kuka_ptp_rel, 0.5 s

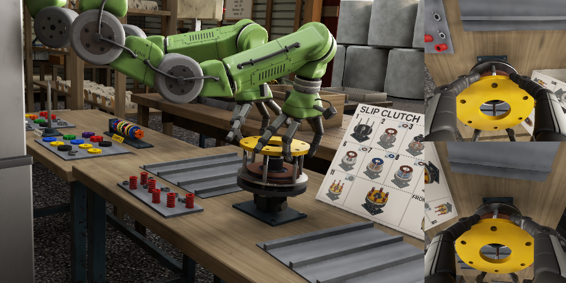R joints 30 -13 66 59 133 146 -78, 467 -365 997, 9 16 -98, -99 12 -7, 51, tips 20 -33 147, 18 33 147, -18 103 128, -18 -103 128. L joints -45 25 43 35 147 115 -1, 482 -233 1003, 4 -17 -98, 99 -13 6, 51, tips 20 32 147, 18 -35 147, -18 -102 130, -18 103 128. Torso joints 814. Base. Camera -420 -1002 1250, 68 70 -22, 73 -69 6

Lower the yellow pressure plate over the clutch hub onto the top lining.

R: PTP_REL {A1 0.02, A2 0.21, A3 -1.49, A4 0.64, A5 1.08, A6 -1.42, A7 0.96}
R: GRIP(35.5)
L: PTP_REL {A1 -0.01, A2 -0.05, A3 -0.83, A4 0.16, A5 0.55, A6 -1.06, A7 0.50}
L: GRIP(35.2)
